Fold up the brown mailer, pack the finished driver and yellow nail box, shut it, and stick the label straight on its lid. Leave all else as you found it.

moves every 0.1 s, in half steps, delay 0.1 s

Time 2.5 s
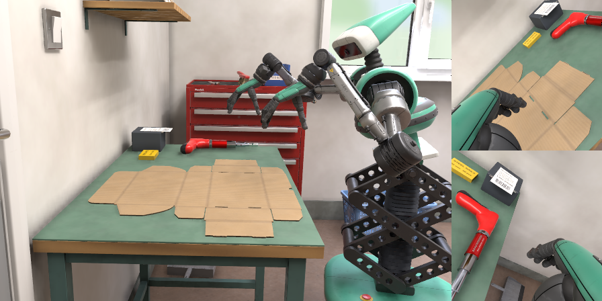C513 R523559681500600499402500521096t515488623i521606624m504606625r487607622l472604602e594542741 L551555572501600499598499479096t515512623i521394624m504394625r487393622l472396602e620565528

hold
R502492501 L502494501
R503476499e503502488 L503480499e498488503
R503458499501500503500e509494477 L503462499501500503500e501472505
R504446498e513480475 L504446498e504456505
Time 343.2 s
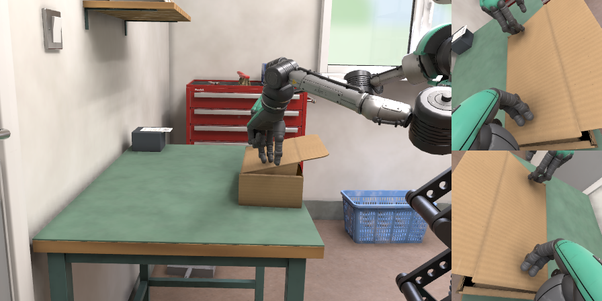C513 R541564578507599514454516412048t515515624i524578625m506578625r490540566l479539559e620529627 L535565506505599485528484405048t515485624i524422625m506422625r490459566l478461560e601529440

Li499499500
R500506496504500498500 L501510498496500500500
R504520489510500495500 L504522500488500497500
R504526489513500494500 L504530500486498496500
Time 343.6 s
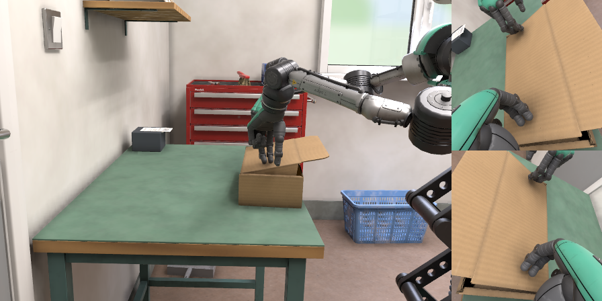C513 R541566576509598517455519413048t515515624i524578625m506578625r490540566l479539559e619529626 L535567506506598482527481406048t515485624i523421625m506422625r490459566l478461560e601529440

R501524494509500496500 L502528501489498498500
R501516498504500498500i500501501 L500518500
L499510497
hold
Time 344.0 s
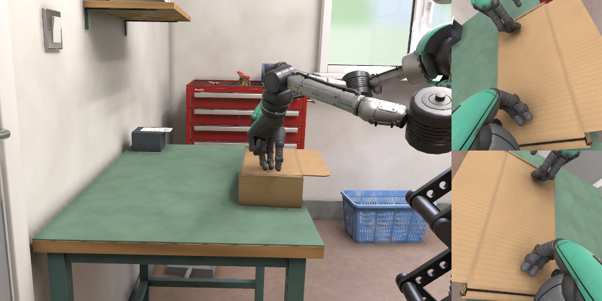C513 R541569576511597521455523414047t515515624i523577625m506578625r490540566l479539559e618529624 L536569506506597478527477406048t515485624i523422625m506422625r490459566l478461560e600530442

Li501499501
hold
R493508503i501502500 L492510498496498500500
R479508504503498499500i501503500 L478510498496494500500
R466508505503496499500 L465510500498492499500
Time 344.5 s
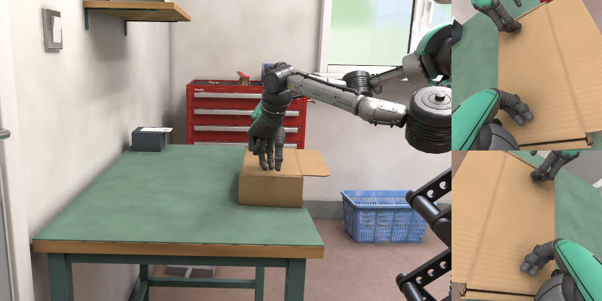C513 R540569576511597521455523414047t515515624i524576625m506578625r490540566l479539559e617529623 L535569506507597477528476407047t515485624i524424625m506422625r490459566l478461560e599529443

R459506506503494499500 L458510500498490499500
R459506506501494498500i500505501 L464508502i500495501
R459506506 L479508499i500494500
R469506505502496501500 Li500493500
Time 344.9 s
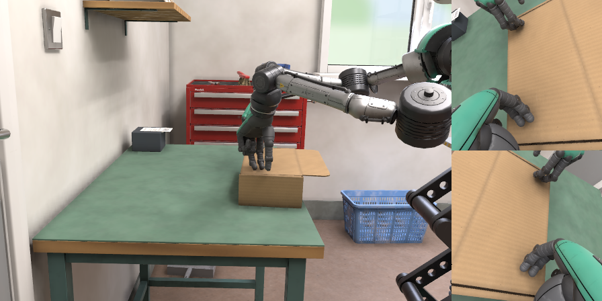C513 R532569577511597521459524412047t515515624i524577625m506578625r490540566l479539559e612526617 L529570507509597478531476408046t515485624i524426625m506422625r490459566l478461560e597528448

R482506503i499505500 Li499492500m500499500
Li499492501
Ri499505500 L496508500
Li499492501m500499501
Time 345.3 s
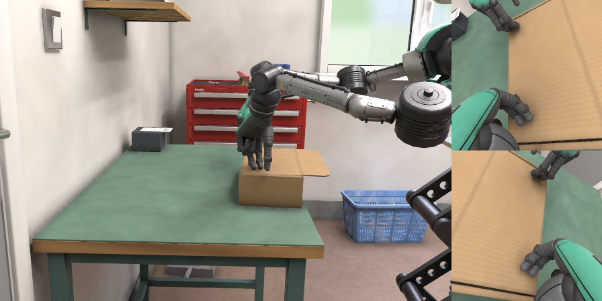C513 R531569577510597522460524411048t515515624i524578625m506578625r490540566l479539559e611525615 L529570506508597477531476408047t515485624i524424625m506422625r490459566l478461560e597528447

R497496501t500495500i499511500m500506500
R497474501t500489500i499518500m500512500 Li500491500
R501462494498506503500t500484500i499522498m500516500 Li500491500
R514464480494516510500t500482500i500514499m500517500 Li500490501m500499500
R525476471489522514500t500483499i501508500m500517500e533516546
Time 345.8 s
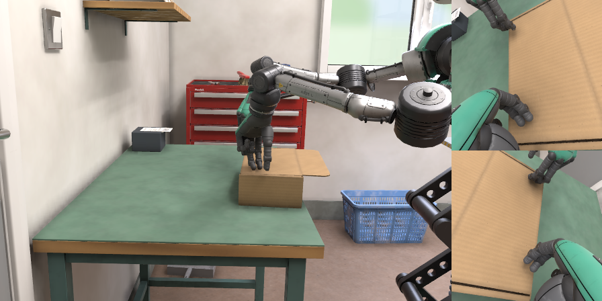C513 R531564576509597521457522412078t515502624i523599624m507592625r490540566l479539559e612525618 L528570506508597478531476408047t515485624i523423625m506422625r490459566l478461560e597528447

R529480464487526518500
R531484460484528518500i501502500 Li500491500
R531482460483528520500 Li501490500
R531484460484528518500
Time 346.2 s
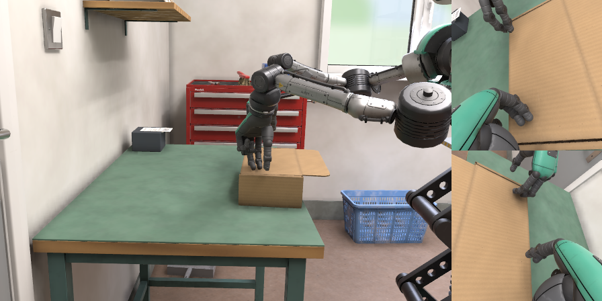C513 R537559568498599510439507421096t515488623i524605625m507606625r490540566l479539559e620530627 L529569506508597478531476408048t515485624i523423625m506421625r490459566l478461560e597528447

R531484460486528520500
R532484459486528520500
R532486459486528520500
R529494452484528518500
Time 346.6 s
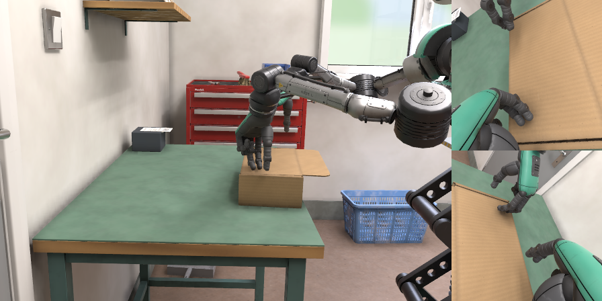C513 R543555559485599502424490435096t515488623i524605624m507606625r490540566l479539559e627534631 L528569506508597478531476408048t515485624i524422625m506421625r490459566l478461560e597528447

R526504446484528518500 Li500490500
R525510440486528520500
R523510439486528520500
R524510437486528520500 Li501489501
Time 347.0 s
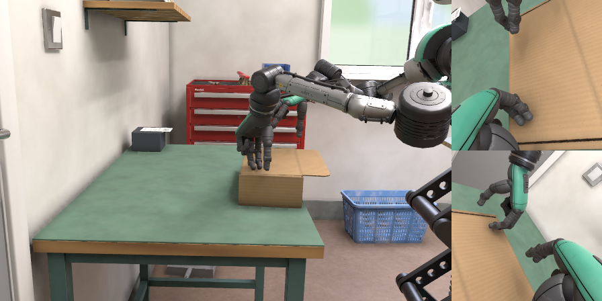C513 R548555548471596496416472454096t515488623i524605624m507606625r490540566l479539559e630542627 L528569506508597478531476408048t515485624i524422625m506422625r490459566l478461560e597528447

R524512437486528520500
R524512437487528522500
R523512439487528522500
R521514445487526518500
